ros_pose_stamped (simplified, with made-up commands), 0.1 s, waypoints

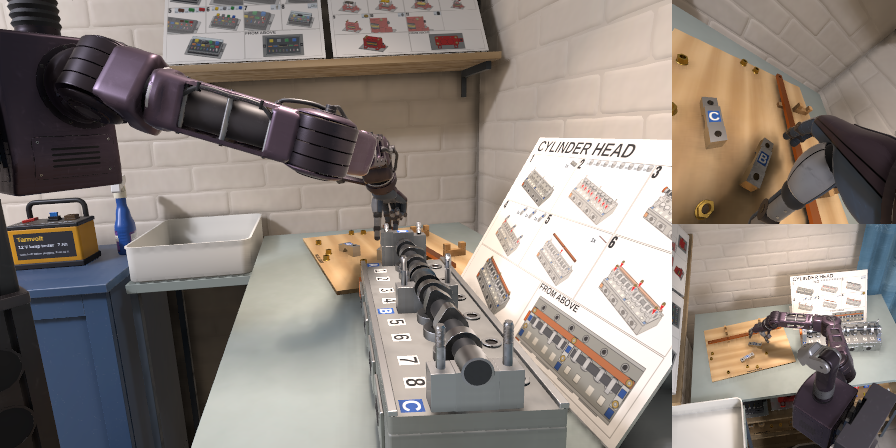R 578 -271 74, -1 0 -100, 97 26 0, 81, tips 13 -11 103, 20 89 104, 5 90 105, -8 34 55, -18 33 50. Base. Camera -203 -811 294, 74 64 -21, 65 -76 -5
pose: {position: {x: 0.5776, y: -0.2711, z: 0.0736}, orientation: {x: -0.608, y: -0.794, z: 0.001, w: 0.003}}
gripper: {position: 0.0806}
thumb: {thumb_x: 0.0126, thumb_y: -0.0109, thumb_z: 0.1031}
index: {index_x: 0.0204, index_y: 0.0894, index_z: 0.1039}
middle: {middle_x: 0.0049, middle_y: 0.0898, middle_z: 0.1054}
ring: {ring_x: -0.0079, ring_y: 0.0342, ring_z: 0.0552}
little: {little_x: -0.0181, little_y: 0.0331, little_z: 0.0505}
base: {forward: 0.0000, left: 0.0000, turn_left: 0.000}

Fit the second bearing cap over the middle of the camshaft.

pose: {position: {x: 0.5947, y: -0.2560, z: 0.0652}, orientation: {x: -0.563, y: -0.826, z: -0.002, w: 0.000}}
thumb: {thumb_x: 0.0128, thumb_y: -0.0111, thumb_z: 0.1035}
index: {index_x: 0.0204, index_y: 0.0890, index_z: 0.1050}
middle: {middle_x: 0.0049, middle_y: 0.0903, middle_z: 0.1053}
ring: {ring_x: -0.0080, ring_y: 0.0344, ring_z: 0.0552}
little: {little_x: -0.0179, little_y: 0.0331, little_z: 0.0506}
base: {forward: 0.0000, left: 0.0000, turn_left: 0.001}
